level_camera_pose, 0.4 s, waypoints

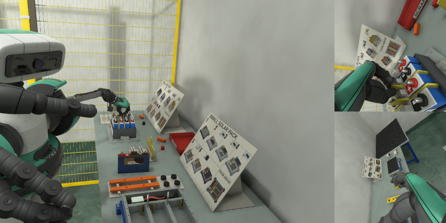R -86 131 241, 91 35 21, 5 41 -91, 96, tips 15 -12 123, 21 106 124, 4 106 125, -13 107 122, -28 104 102. L -235 562 1529, -7 85 52, -95 11 -30, 0, tips 15 -39 124, 25 -52 126, 6 -53 125, -10 -43 56, -22 -41 51. Base. Camera 700, 2 33 95, 100 -7 0
R479533310591535521505541409096t500500500i500500500m500500500r500500500l500500500 L441640632493585552405511470000t500500500i500500500m500500500r500500500l500500500 B500500500

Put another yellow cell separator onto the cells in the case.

L442637631493585552405511470003t500502500i500498500m500498500l501501501
